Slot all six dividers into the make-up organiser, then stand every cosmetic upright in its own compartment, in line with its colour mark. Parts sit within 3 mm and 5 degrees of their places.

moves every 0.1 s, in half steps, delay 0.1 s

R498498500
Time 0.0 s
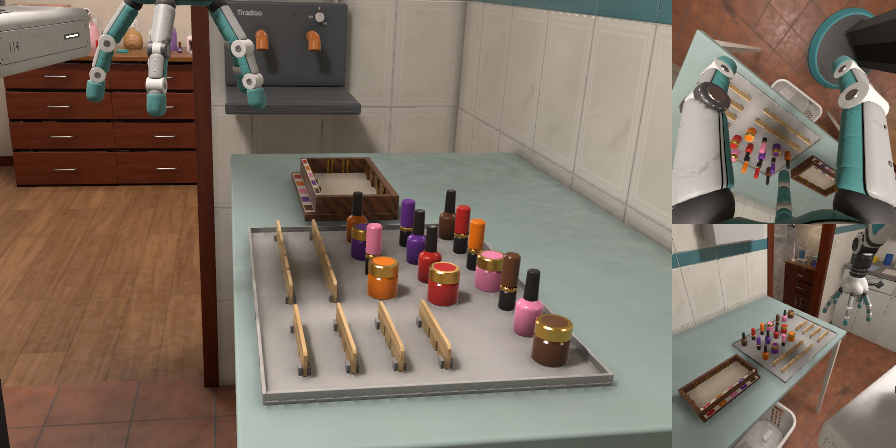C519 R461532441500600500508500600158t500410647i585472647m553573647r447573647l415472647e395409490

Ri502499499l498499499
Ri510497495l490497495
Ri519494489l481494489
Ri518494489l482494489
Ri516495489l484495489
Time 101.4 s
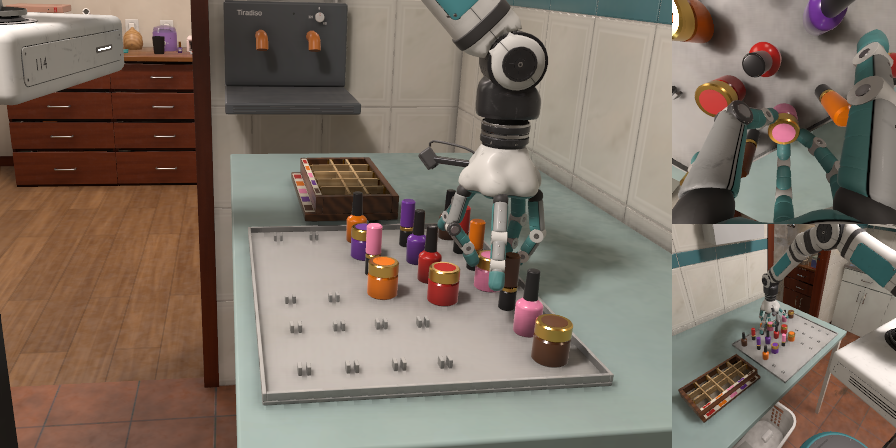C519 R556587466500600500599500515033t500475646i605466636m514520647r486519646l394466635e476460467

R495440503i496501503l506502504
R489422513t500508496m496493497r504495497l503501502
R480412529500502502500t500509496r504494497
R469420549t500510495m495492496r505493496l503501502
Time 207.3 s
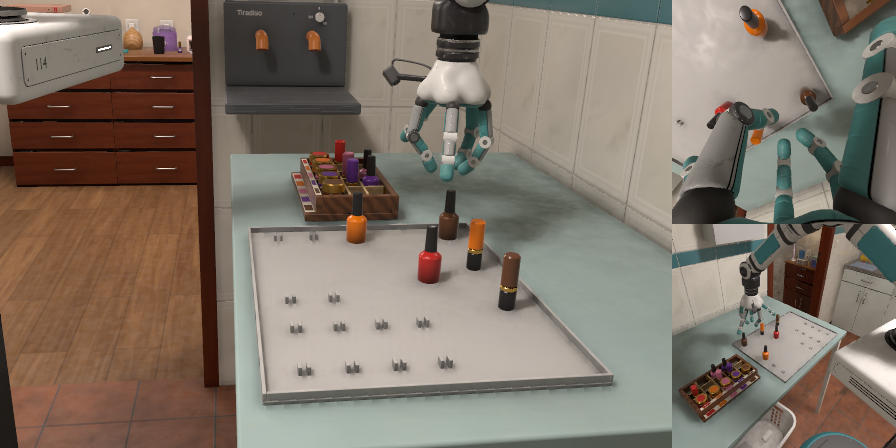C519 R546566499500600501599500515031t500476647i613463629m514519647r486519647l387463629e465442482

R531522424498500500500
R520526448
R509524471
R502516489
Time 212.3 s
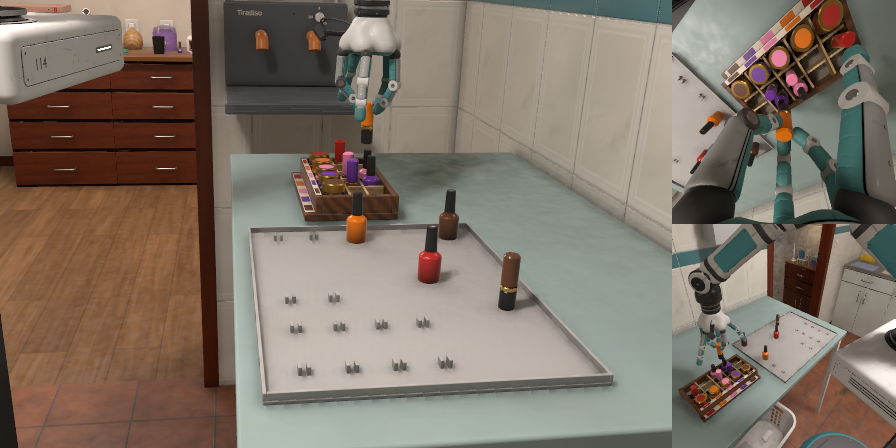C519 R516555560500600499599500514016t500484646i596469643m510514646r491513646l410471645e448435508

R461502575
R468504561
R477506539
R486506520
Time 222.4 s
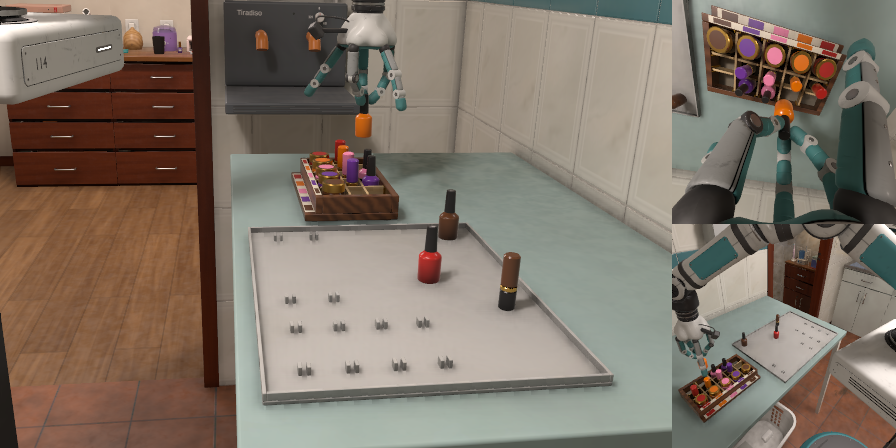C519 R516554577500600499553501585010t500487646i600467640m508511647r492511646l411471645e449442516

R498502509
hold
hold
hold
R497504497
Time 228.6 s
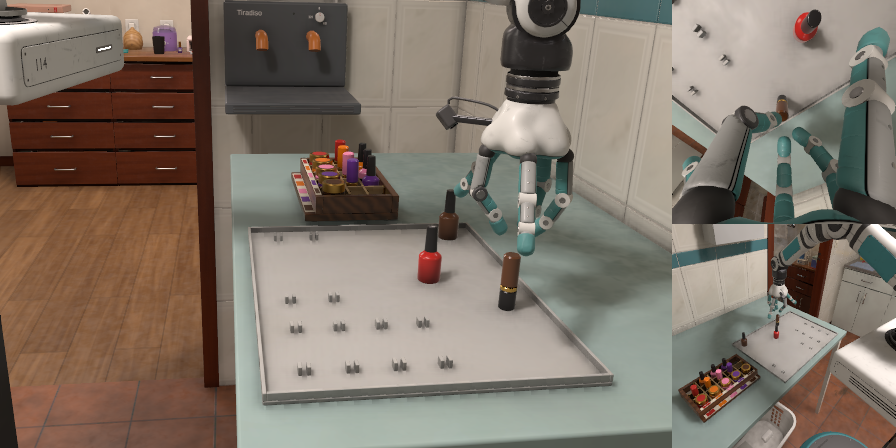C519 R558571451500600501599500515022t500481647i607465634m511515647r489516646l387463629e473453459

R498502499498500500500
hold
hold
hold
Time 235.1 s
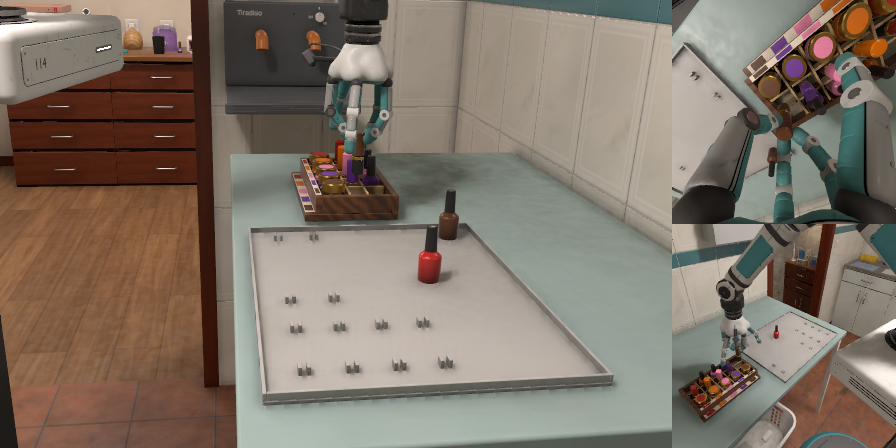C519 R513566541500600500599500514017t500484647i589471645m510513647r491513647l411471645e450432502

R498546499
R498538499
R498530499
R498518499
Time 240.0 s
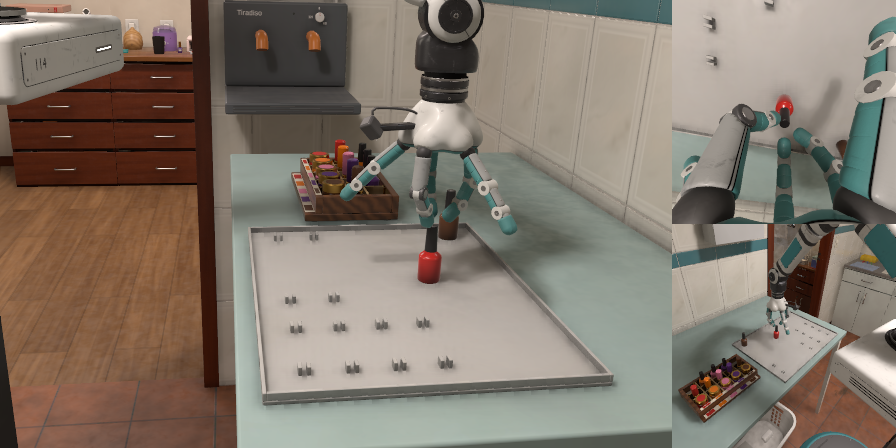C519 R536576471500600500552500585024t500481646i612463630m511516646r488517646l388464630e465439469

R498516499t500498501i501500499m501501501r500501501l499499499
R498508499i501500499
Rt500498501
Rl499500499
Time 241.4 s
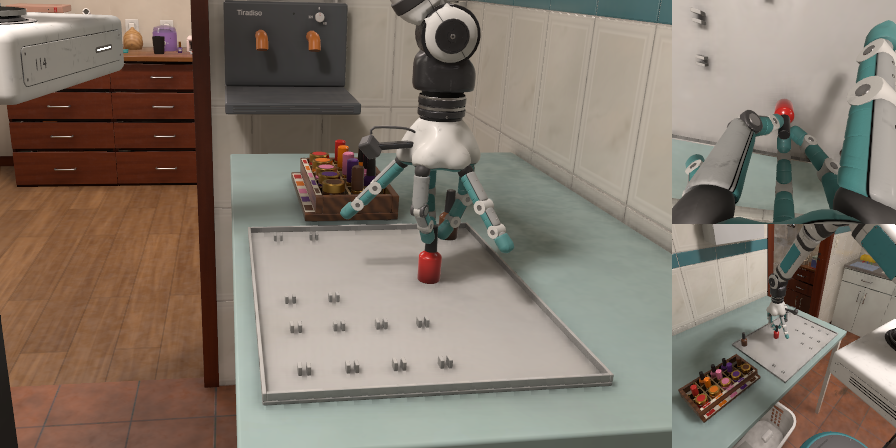C519 R536580471500600500552500585012t500485647i611464631m508511648r492511648l389464631e467442469

Rt500511494i496501504m495493495r504494495l504501504
R498496499t500508496i494502505m496494497r503495497l506502505
R498486499i494502505m496494496l506502505
R498472499t500508496i495502504r504495497l505502504
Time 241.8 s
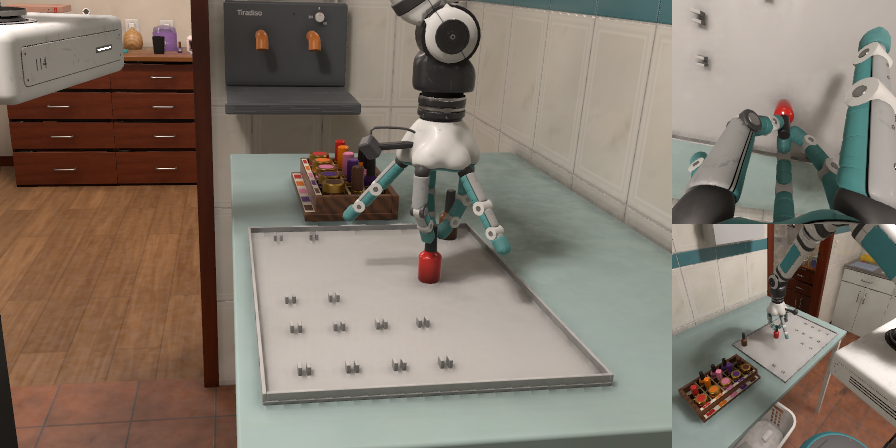C519 R536580471500600500552500585010t500486646i607465635m508510647r493510646l394465635e467442469

R497450505i495502504l505502504
R495428514
R490418535r504494496
R485420557t500509495m495493496
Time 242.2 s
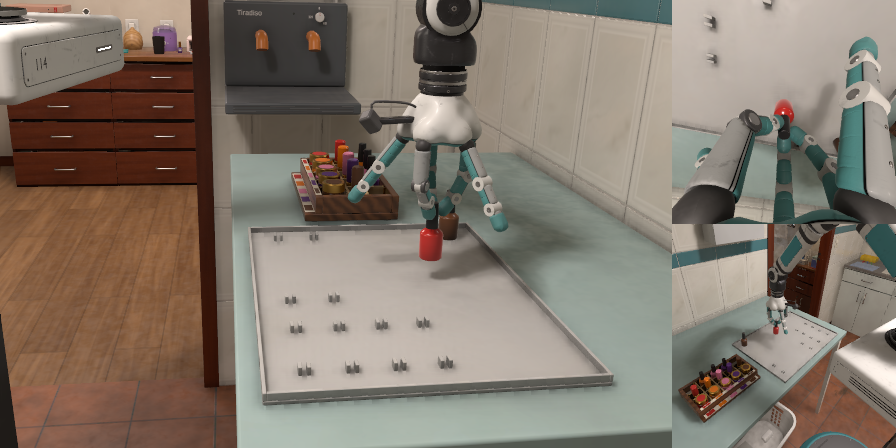C519 R536570472501600500552500585010t500486646i601467639m508510647r493510647l399467639e463436470

R484436578t500511494m494492495r505492495
R483452591r505493495
R481468597
R479478600t500510494
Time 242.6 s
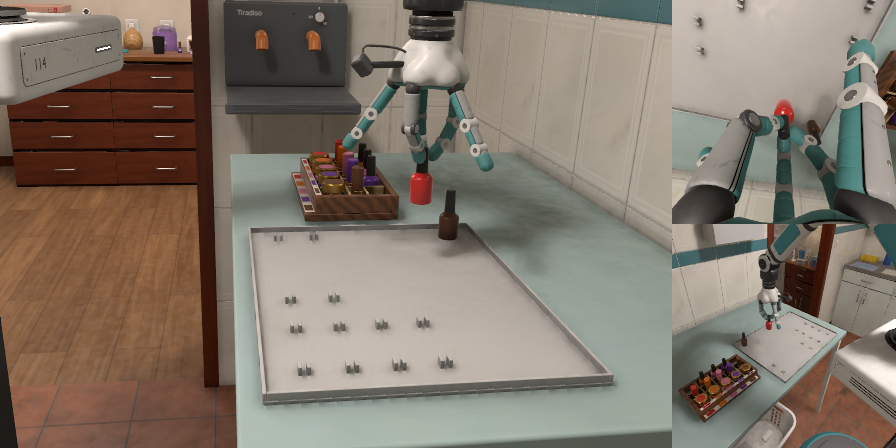C519 R533557489501600499552500585010t500486646i600468640m508510647r493510646l400468640e455428477

R480486602
R480492602
R478496602
R478496602
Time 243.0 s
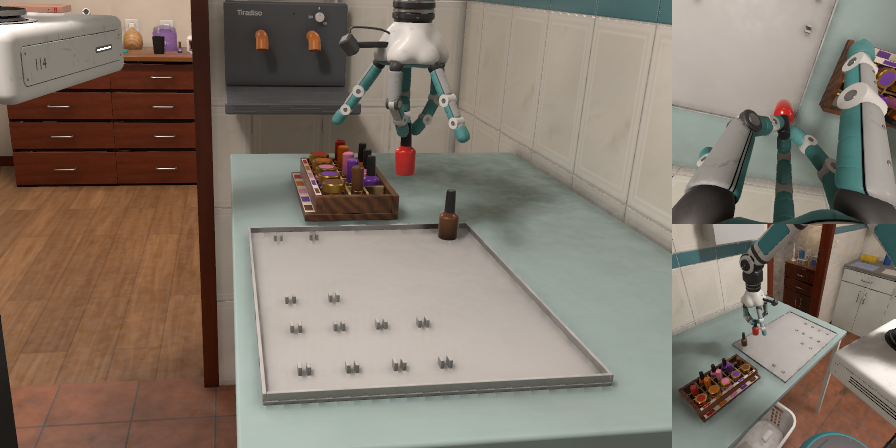C519 R529554514501600499552500585010t500487646i600468640m508511647r493510646l400468640e452428489

R480498602
R480498602
R480498602
R478498602
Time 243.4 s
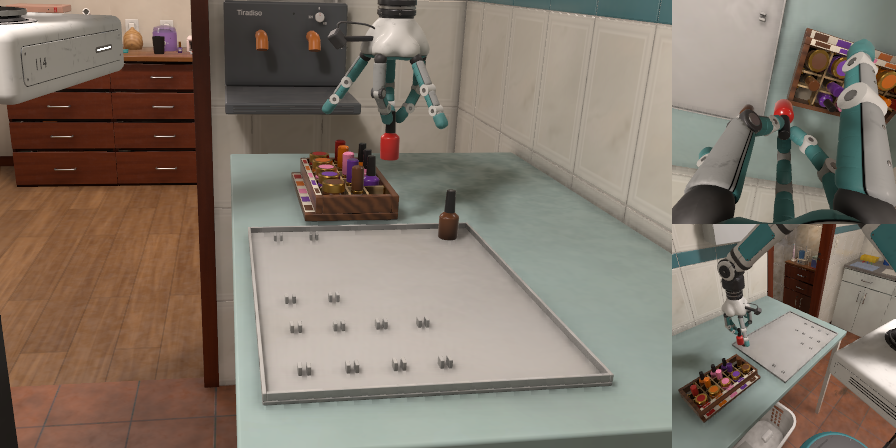C519 R525553534500600499552500585010t500487646i600468640m508511647r493510646l400468640e451431497

R478498602
R478496602
R480496604
R480498602
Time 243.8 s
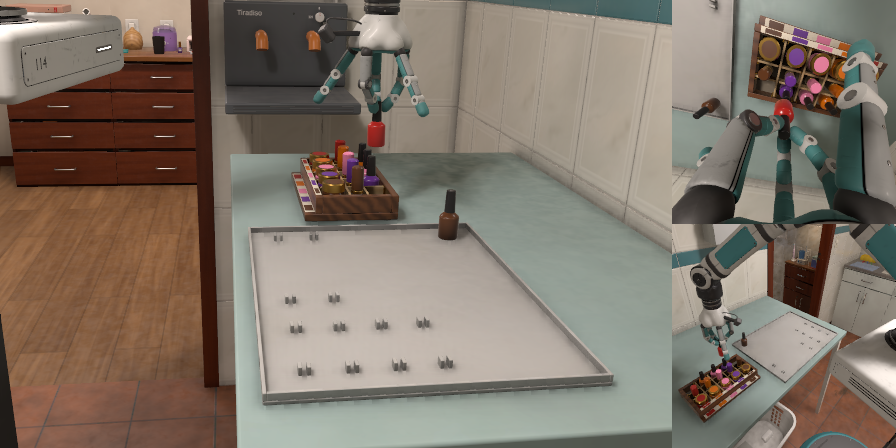C519 R521553557500600499552500585010t500487646i600468640m508511647r493510646l400468640e450436508

R480498602
R479498600
R480500587
R484504570
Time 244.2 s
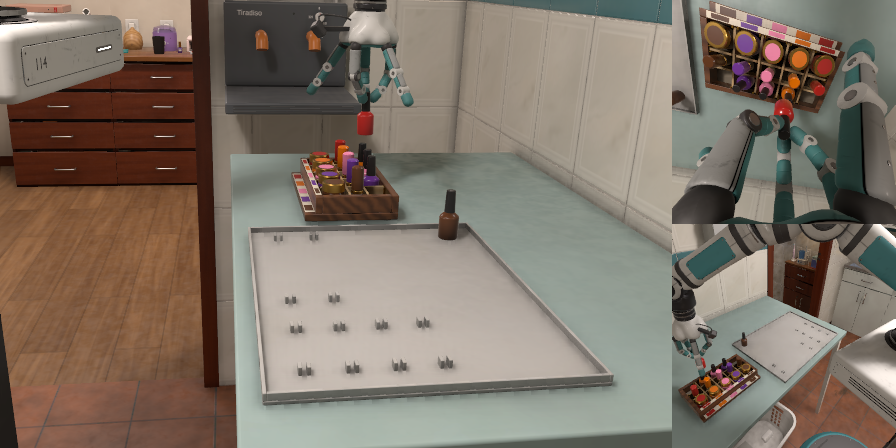C519 R517554580500600499552501585010t500487646i600468640m508511647r493510646l400468640e449445519

R490506544
R493506522
R494502510
R496500501
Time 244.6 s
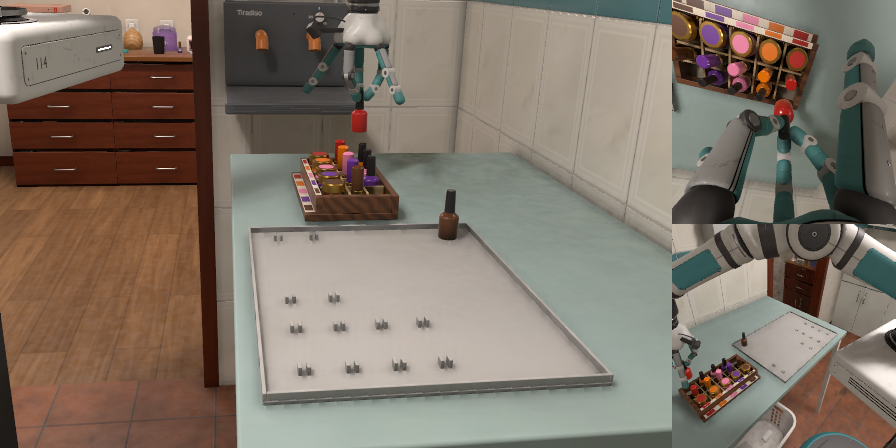C519 R515555592500600499552500585010t500487646i600468640m508511647r493510646l400468640e449452524

Rm495491494
hold
hold
R497502497
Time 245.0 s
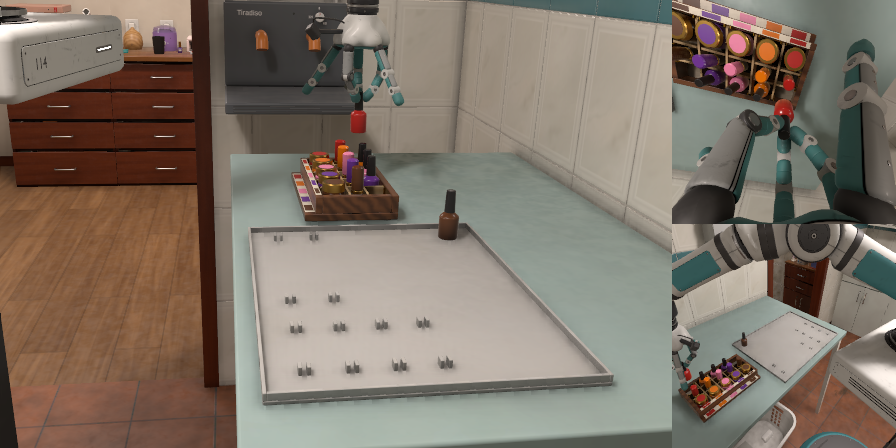C519 R515556592500600500552500585010t500486646i600468640m508510646r493510646l400468640e449452525

R497512497
R499526496504502501500
R499538496
R499548494
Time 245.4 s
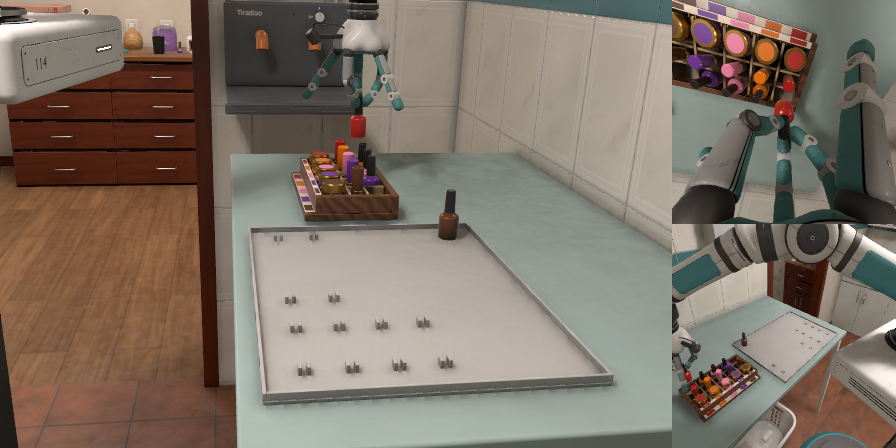C519 R515559592500600501552499585010t500486646i600468640m508510646r493510646l400468640e449453525

R497550497502500500500
R498548499
R498546499
R497538497
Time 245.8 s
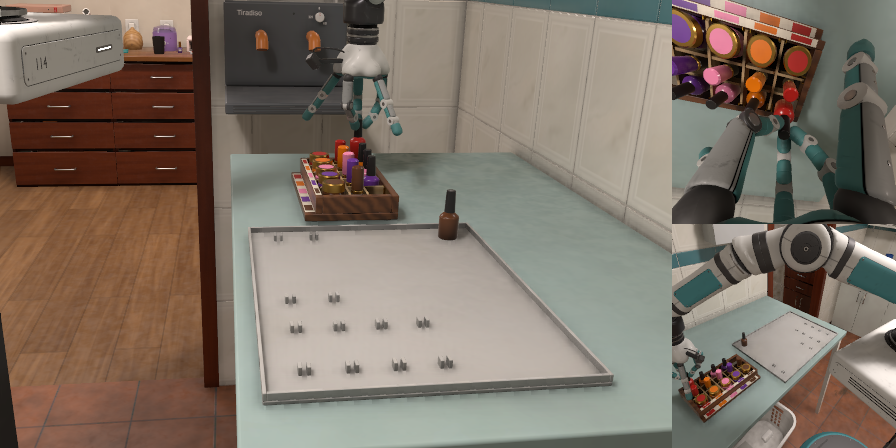C519 R515570592500600502553498585010t500486646i600468640m508510646r493510646l400468640e451459526

R497528497
R498518499
R498510499
R498502499
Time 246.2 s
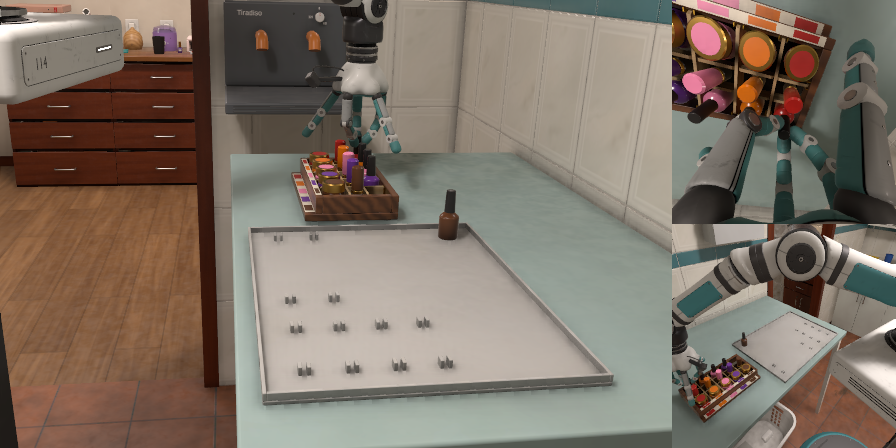C519 R515577592500600502553498585010t500486646i600468640m508510646r493510646l400468640e452463527

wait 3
Rt500508496m496494497r503494497
Rt500503499m499498499r501498499
Rt500499500m501500500r500501500
hold
Rt500499499m500500499r499501499
Rt500499500m500501500
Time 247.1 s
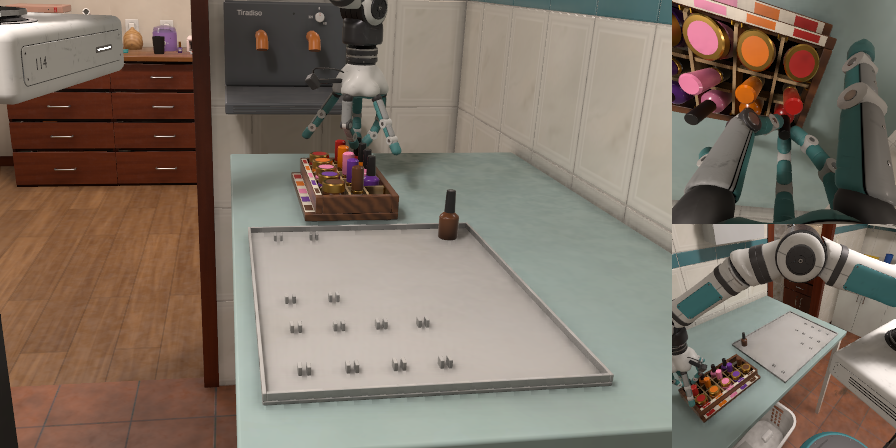C519 R515578592500600502553498585013t500485646i600468640m509511647r492511646l400468640e453463527

Rt500497500m502503500r498502500
Rt500495500m503504500r498503500
Rt500497500
Rt500499500i504499497r498503500l496499497
Ri508497493l492497493
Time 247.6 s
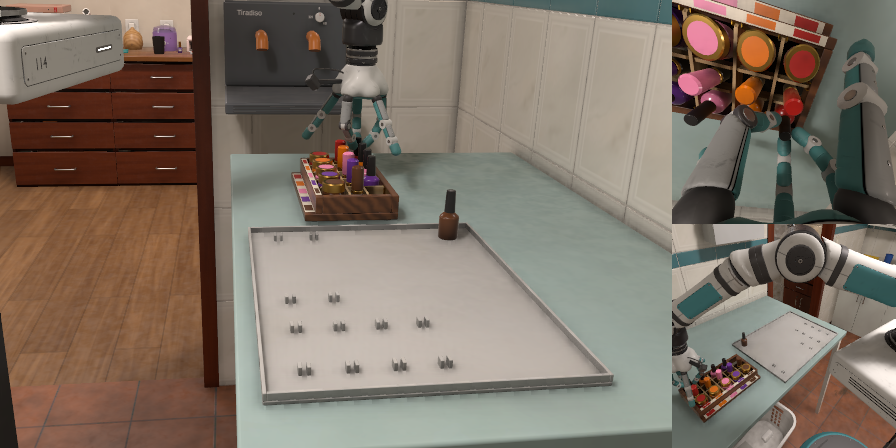C519 R515578592500600502553498585021t500481646i600468640m511515646r490514646l400468640e453463527

R498486499
R499470496t500499501i506498495r499501501l494498495
R500446492500502500500
R504432483500508500500i505498496l495498496
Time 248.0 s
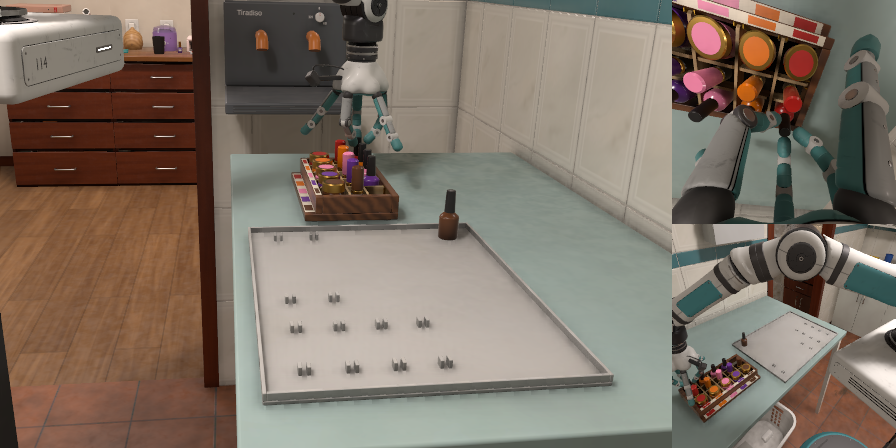C519 R515575592500600502553498585023t500481646i603466637m512516647r489516646l397466637e452462527

R514444457500520500500i510497491l490497491
R525464434500532500500i509497492l491497492
R529482427498538500500
R529492433498538500500
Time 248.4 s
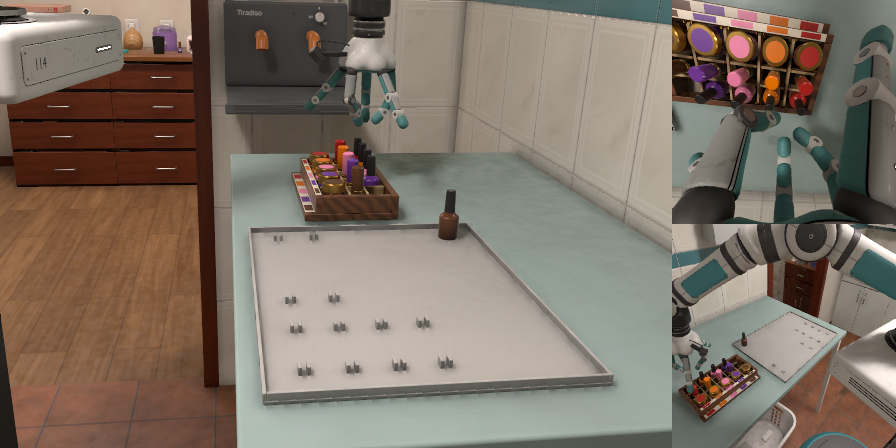C519 R518564583500600502564498576024t500480647i610464632m512516647r488516647l390464632e452452521

R524496439500538500500i501500499l499500499
R523496441500538500500
R521496441498538500500
R521498443498538500500
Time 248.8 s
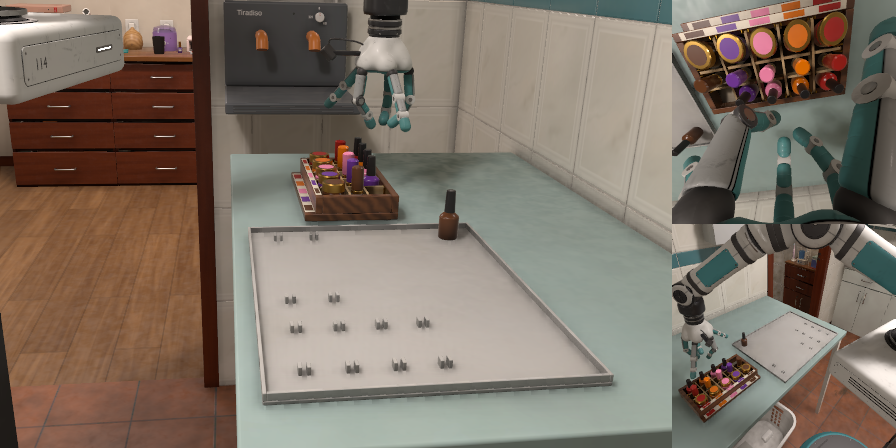C519 R524564570501600502584499555024t500480647i613464629m512516647r488516647l387463629e455448515

R522498445500538500500
R520498448500538500500
R520498446500538500500
R520498446500538500500
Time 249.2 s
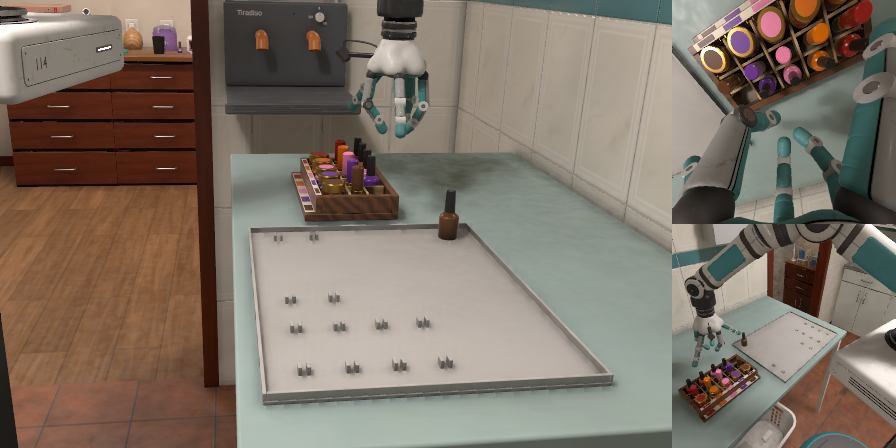C519 R530564558500600501596499528024t500480647i613464629m512516647r488516647l387464629e457446509

R520496448500538500500
R520496448498538500500
R520498448498538500500
R520498448500538498500
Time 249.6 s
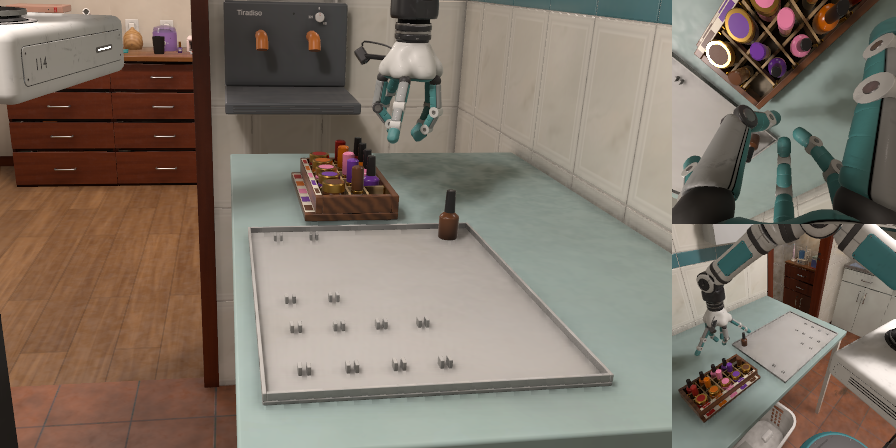C519 R534564547500600501600500499024t500480647i613464629m512516647r488516647l387464629e459445504

R522498445500538498500
R521498443500538500500
R523500441500538502500
R524502439500538500500
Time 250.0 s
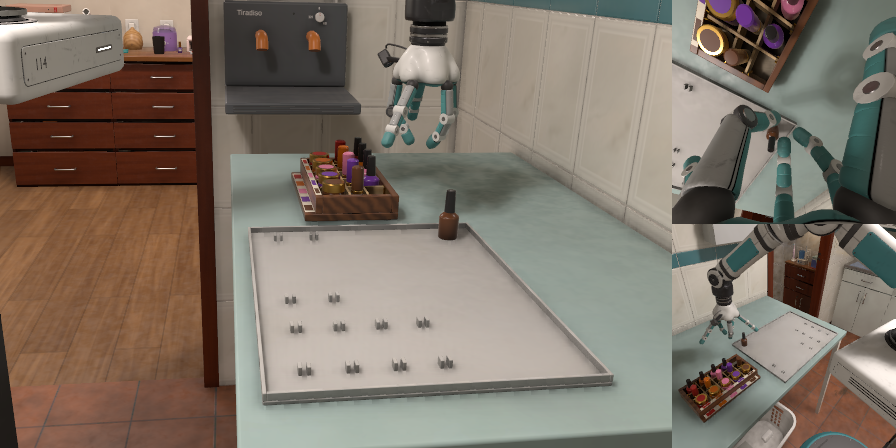C519 R540564535501600500596499470024t500480647i613464629m512516647r488516647l387464629e462444499

R526504436500538500500
R526506436500536500500
R524512439500532500500
R520520446500526500500
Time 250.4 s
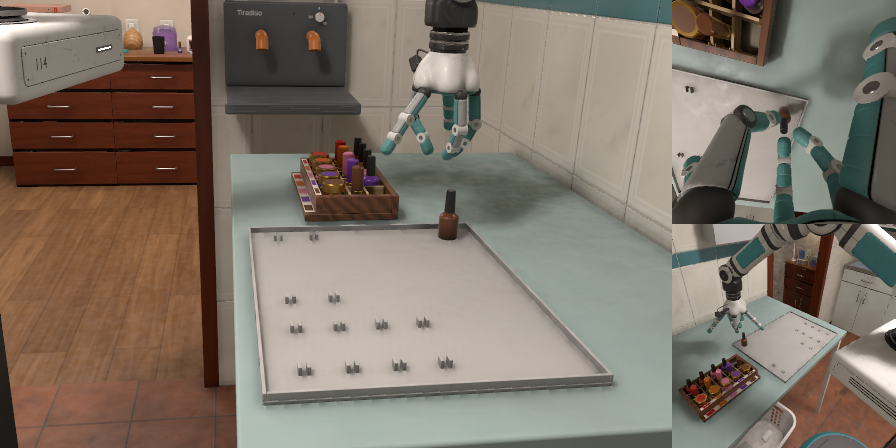C519 R546565522500600500583500444024t500480647i613464629m512516647r488516647l387464629e465446493

R512522464500516500500
R505518480498508499500
hold
R498500499500500500500
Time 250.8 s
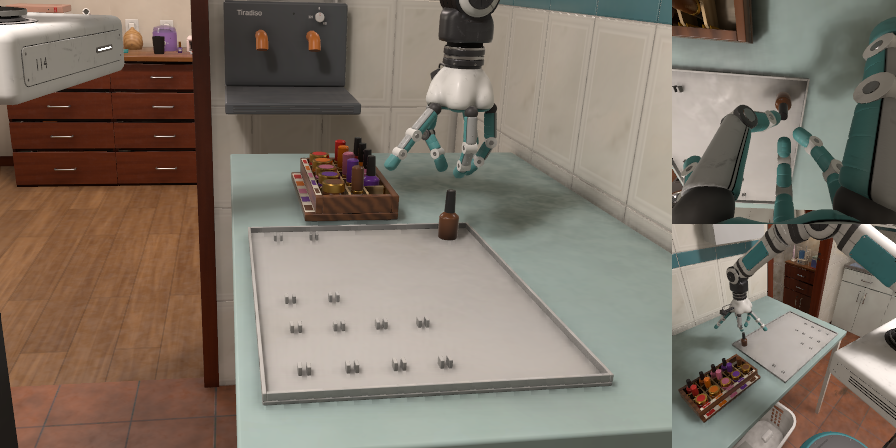C519 R549570513500600500575500433024t500480647i613464629m512516647r488516647l387464629e468449489

hold
hold
R497504497
R496512499
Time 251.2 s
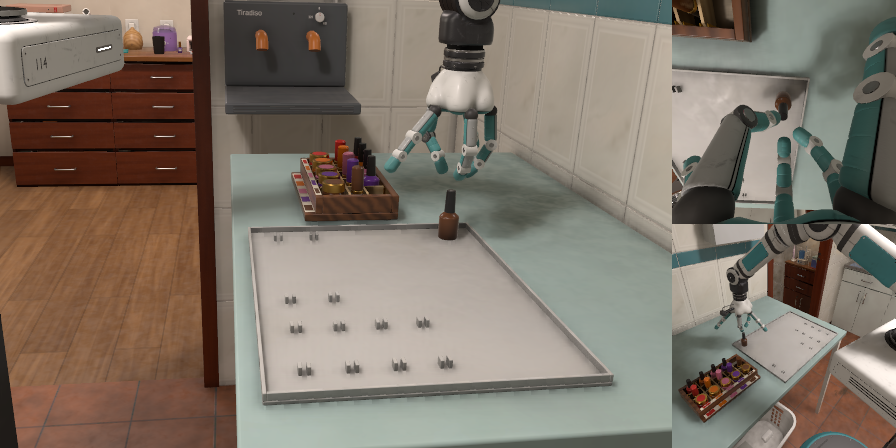C519 R549570513500600500575500433024t500480647i613464629m512516647r488516647l387464629e468449489

R496524499
R496532499
R496534499
R498528499
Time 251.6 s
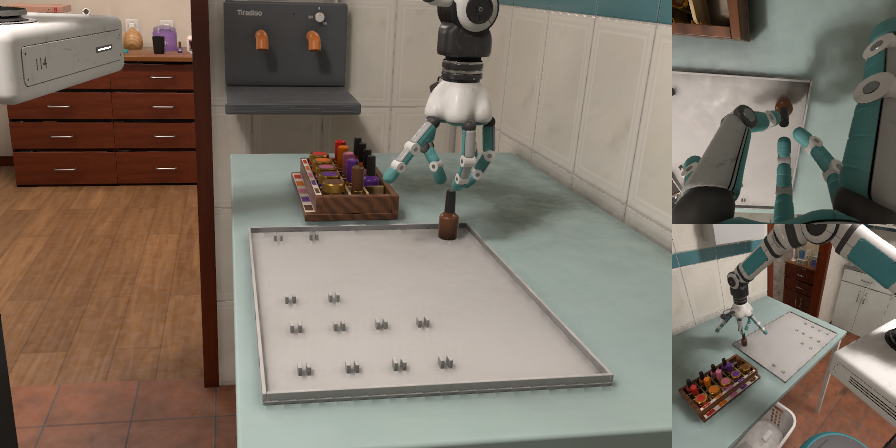C519 R549575513500600500575500433024t500480647i613464629m512516647r488516647l387464629e470452490

R498518499
R497510497
hold
hold
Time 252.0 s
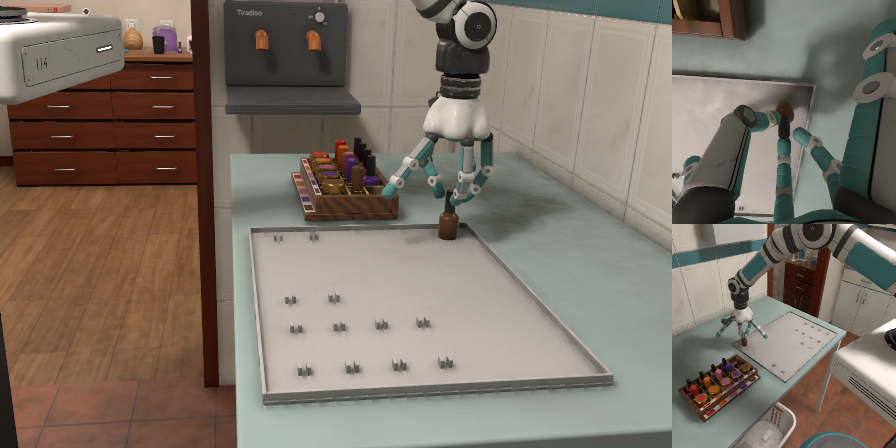C519 R549580513500600500575500433024t500480647i613464629m512516647r488516647l387464629e471455490

R498498499
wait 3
Rt500504500m498497500r502497500
Rt500506500m497496500r503495500
Rt500506500m497496500r503495500
Rt500506500m497496500r503495500
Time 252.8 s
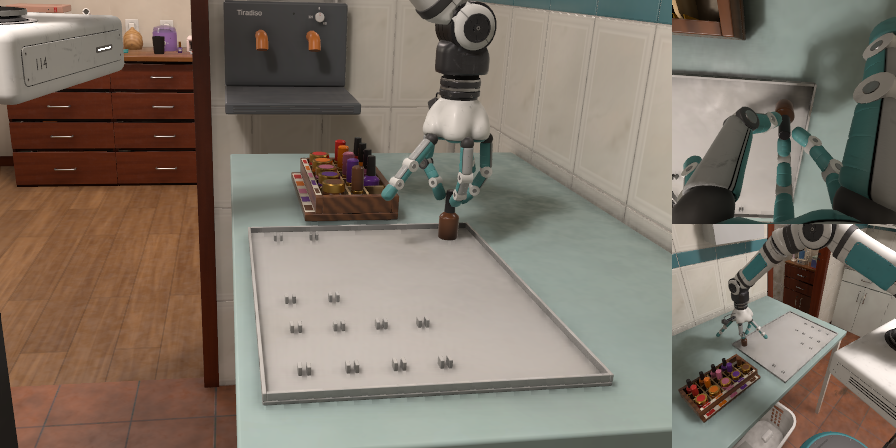C519 R549581513500600500575500433019t500483647i613464629m510514647r490514647l387464629e471455490

Rt500506500m497496500r504495500
Rt500502499m499499499r502498499
R498498499t500506496i499500501m497496497r503496497l501500501
Rt500510493i495501504m495493494r505493494l505501504
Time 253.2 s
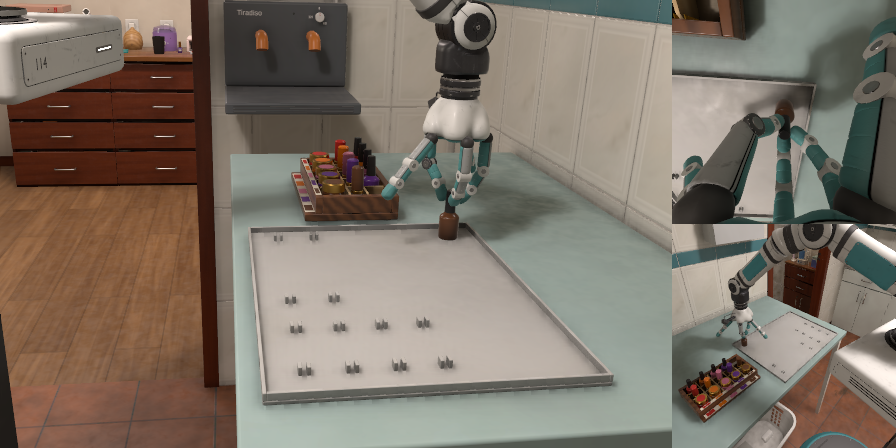C519 R549580513500600500575500433012t500487648i613464629m509512648r492511648l387464629e471455490

Rt500512493i494502505m493491494r506491494l506502505
Ri494502505l506502505
R498490499i494502505r506492494l506502505
R498480499i494502505l506502505
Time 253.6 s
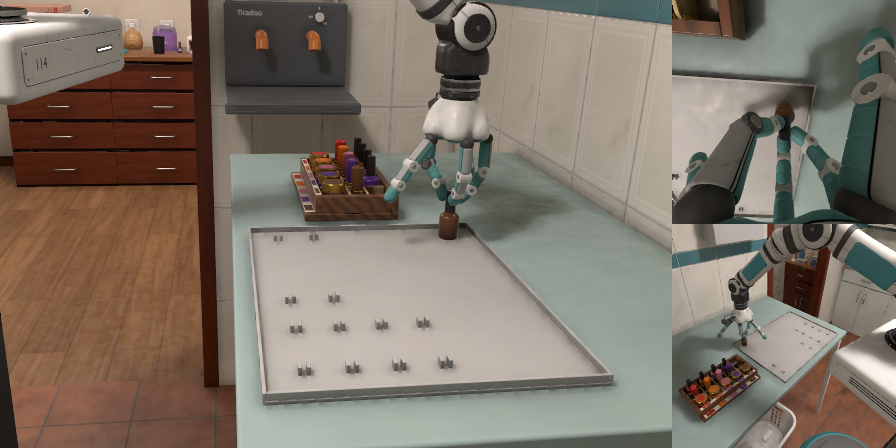C519 R549581514500600500575500433010t500488647i607465634m508511647r492511647l393465634e471455490

R496460499i494502504l506502504
R494436501i494502504m494492495l506502504
R486416512i494502504l506502504
R473408525i493502504l507502504
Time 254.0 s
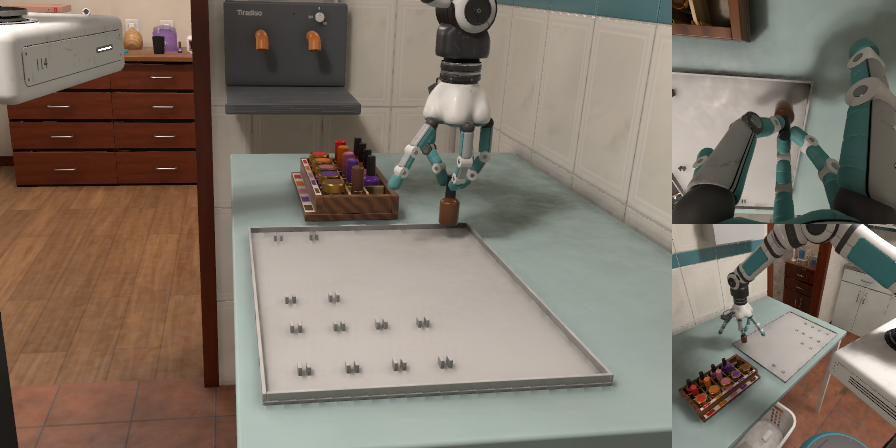C519 R548573514500600500575500433010t500488647i600468639m508511647r492511647l400467639e468450490

R457418542
R442440557
R430464569i496501502l504501502
R425484574
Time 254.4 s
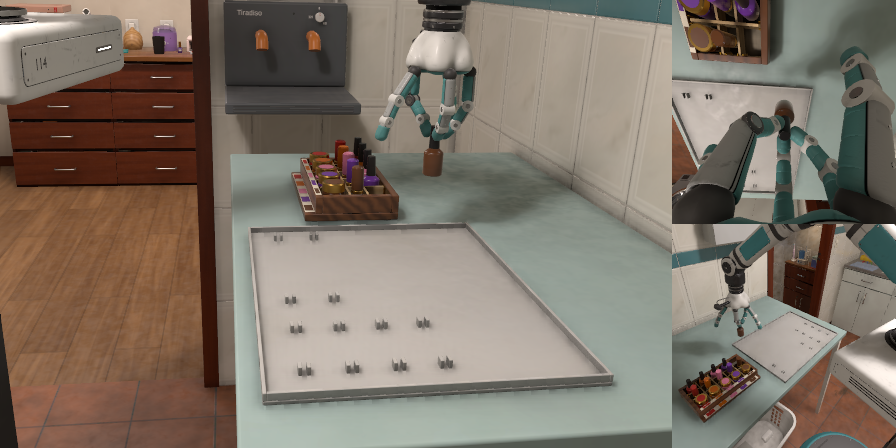C519 R540556523500600500575500433010t500488647i594469643m508511647r492511647l407469643e459438492

R431496570i496501502r507492495l503501502
R441502560
R455502542
R471504526
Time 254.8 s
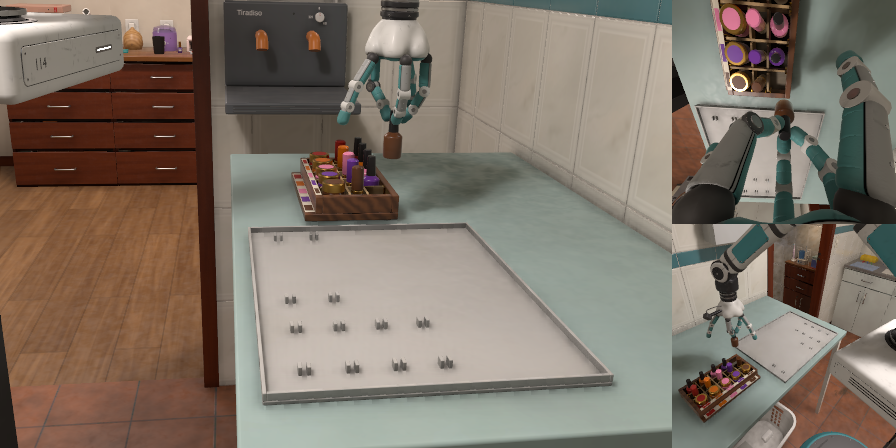C519 R526555538500600499575500433010t500488647i590470645m508511647r492511647l410470645e452433499

R484502512m494491494l499500499
R493500504
hold
Rl501501500
